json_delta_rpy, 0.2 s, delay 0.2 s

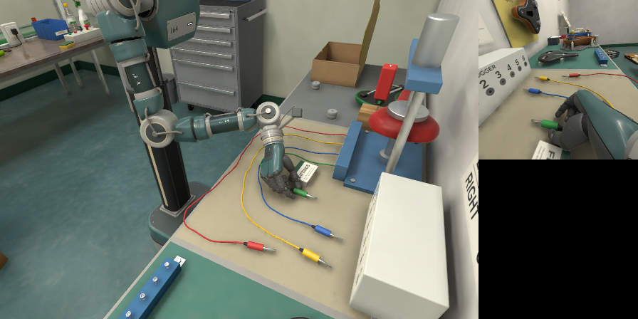R 575 -157 15, 66 -3 -75, -4 -100 1, 14, tips 15 26 124, 15 67 125, 6 44 74, -10 40 66, -22 39 60. Base. Camera 734 -684 554, -42 66 -62, 86 51 -4

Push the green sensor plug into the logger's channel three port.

{}
